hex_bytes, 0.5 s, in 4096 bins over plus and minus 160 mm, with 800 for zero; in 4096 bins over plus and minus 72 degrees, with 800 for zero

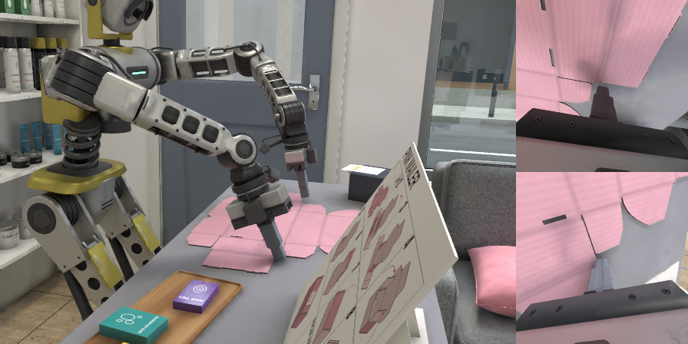R 51 378 865, 41 91 -12, 87 -42 -24, 0. L 133 365 1230, 21 98 -5, 25 -1 97, 0. Base. Camera 392, 1 25 97, 100 -3 0

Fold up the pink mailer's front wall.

84A82C6CE8078017F2FFF7F58057D9800800800FFF800800800
